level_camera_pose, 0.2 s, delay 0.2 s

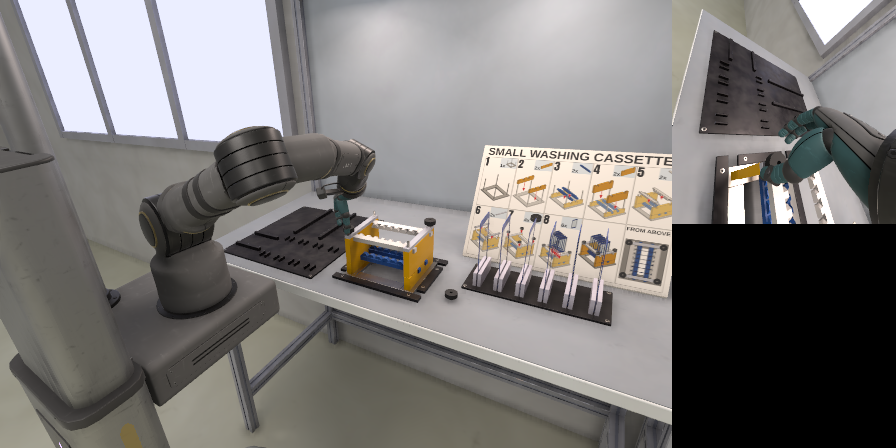R -11 374 850, 0 100 0, -22 0 98, 47, tips 13 9 105, 18 68 105, 3 68 105. Base. Camera 502, -3 40 92, 100 8 0
R497593462500600500478500598047t500500500i500500500m500500500 B500500500

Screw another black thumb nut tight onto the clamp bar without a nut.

R497593468500600500478500598037t499504500i500501500
